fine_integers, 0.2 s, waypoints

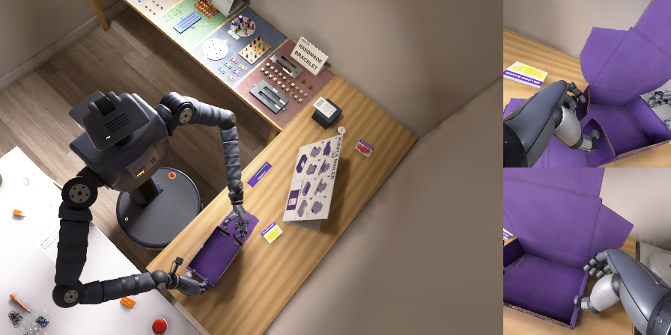R 528 -153 91, -2 48 -88, 100 6 1, 51, tips 15 14 124, 21 80 126, 4 79 125, -13 81 121, -28 83 109. L 506 89 59, 15 -89 -43, -99 -16 -1, 38, tips 15 -10 118, 15 -82 116, 6 -44 74, -10 -40 66, -21 -39 60. Base. Camera 630 -170 1683, -16 33 -93, 75 65 10
52838,-15263,9082,-18759,-20002,-4937,5072,1494,1375,12421,2061,8005,12557,381,7888,12513,-1260,8098,12149,-2770,8284,10943,50556,8880,5866,16697,-14276,10585,3768,1509,-1002,11795,1536,-8185,11628,601,-4354,7401,-1014,-4016,6566,-2145,-3922,5989,0,0,0

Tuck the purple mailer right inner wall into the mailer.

52611,-15223,7761,-18727,-19919,-4605,5334,1182,1564,12370,2141,7939,12523,183,8762,12809,-1259,8157,12149,-2764,8353,10940,50947,6603,5754,16715,-14265,10559,4025,1432,-884,11523,1537,-8465,11676,600,-4350,7368,-1045,-3971,6619,-2110,-3847,5946,2,0,0
